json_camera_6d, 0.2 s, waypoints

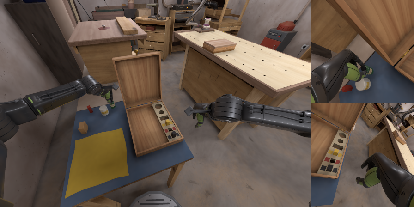R 192 83 543, 1 71 70, -2 -70 71, 20, tips 15 22 124, 15 72 126, 6 43 74, -10 40 66, -22 40 59. L -277 -17 716, -1 71 71, 4 71 -71, 4, tips 15 -33 124, 15 -61 126, 7 -44 69, -10 -40 61, -21 -39 55. Base. Camera 579, 0 -70 -71
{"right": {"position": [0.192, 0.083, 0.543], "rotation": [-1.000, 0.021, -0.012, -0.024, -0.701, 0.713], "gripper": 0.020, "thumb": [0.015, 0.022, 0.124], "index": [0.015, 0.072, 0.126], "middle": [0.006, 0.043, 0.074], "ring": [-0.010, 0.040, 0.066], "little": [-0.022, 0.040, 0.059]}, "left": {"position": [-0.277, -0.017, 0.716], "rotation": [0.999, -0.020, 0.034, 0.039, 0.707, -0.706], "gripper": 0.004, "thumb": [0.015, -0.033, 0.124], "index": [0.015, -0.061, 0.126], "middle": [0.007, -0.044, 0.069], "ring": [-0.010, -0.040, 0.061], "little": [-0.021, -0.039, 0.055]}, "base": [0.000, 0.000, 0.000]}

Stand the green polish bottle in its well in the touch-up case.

{"right": {"position": [0.192, 0.083, 0.543], "rotation": [-1.000, 0.021, -0.012, -0.023, -0.701, 0.712], "gripper": 0.020, "thumb": [0.015, 0.023, 0.124], "index": [0.015, 0.071, 0.126], "middle": [0.006, 0.043, 0.075], "ring": [-0.010, 0.040, 0.066], "little": [-0.022, 0.040, 0.059]}, "left": {"position": [-0.261, -0.003, 0.673], "rotation": [1.000, -0.002, 0.016, 0.012, 0.713, -0.701], "gripper": 0.000, "thumb": [0.016, -0.044, 0.121], "index": [0.017, -0.051, 0.122], "middle": [0.007, -0.044, 0.066], "ring": [-0.010, -0.040, 0.058], "little": [-0.021, -0.039, 0.053]}, "base": [0.000, 0.000, 0.000]}
